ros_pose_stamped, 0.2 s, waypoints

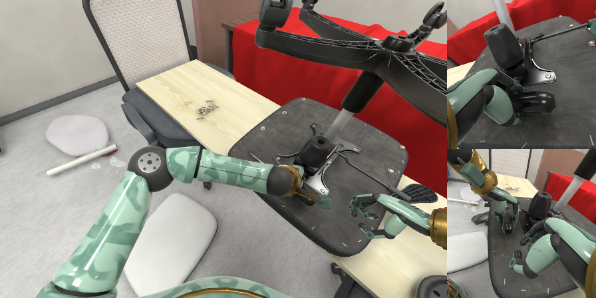R 268 -272 132, -10 51 -86, 98 18 -1, 5, tips 15 27 90, 15 52 92, 5 36 62. L 363 -191 78, -14 -35 -93, -95 31 2, 9, tips -9 -26 99, 20 -45 106, 3 -50 106. Camera 130 -1 533, 63 3 -78, 4 -100 0
right_pose: {position: {x: 0.2685, y: -0.2715, z: 0.1321}, orientation: {x: -0.617, y: -0.740, z: -0.168, w: 0.208}}
right_gripper: {position: 0.0051}
right_thumb: {thumb_x: 0.0151, thumb_y: 0.0267, thumb_z: 0.0901}
right_index: {index_x: 0.0148, index_y: 0.0524, index_z: 0.0915}
right_middle: {middle_x: 0.0054, middle_y: 0.0363, middle_z: 0.0618}
left_pose: {position: {x: 0.3633, y: -0.1914, z: 0.0780}, orientation: {x: 0.577, y: -0.794, z: 0.101, w: 0.161}}
left_gripper: {position: 0.0086}
left_thumb: {thumb_x: -0.0086, thumb_y: -0.0261, thumb_z: 0.0987}
left_index: {index_x: 0.0198, index_y: -0.0446, index_z: 0.1056}
left_middle: {middle_x: 0.0030, middle_y: -0.0500, middle_z: 0.1056}

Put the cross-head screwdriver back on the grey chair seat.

right_pose: {position: {x: 0.2684, y: -0.2715, z: 0.1322}, orientation: {x: -0.617, y: -0.740, z: -0.168, w: 0.208}}
right_thumb: {thumb_x: 0.0151, thumb_y: 0.0268, thumb_z: 0.0900}
right_index: {index_x: 0.0154, index_y: 0.0521, index_z: 0.0914}
right_middle: {middle_x: 0.0054, middle_y: 0.0365, middle_z: 0.0613}
left_pose: {position: {x: 0.3633, y: -0.1914, z: 0.0783}, orientation: {x: 0.577, y: -0.795, z: 0.101, w: 0.161}}
left_gripper: {position: 0.0355}
left_thumb: {thumb_x: -0.0136, thumb_y: -0.0041, thumb_z: 0.0987}
left_index: {index_x: 0.0198, index_y: -0.0536, index_z: 0.1066}
left_middle: {middle_x: 0.0039, middle_y: -0.0610, middle_z: 0.1056}
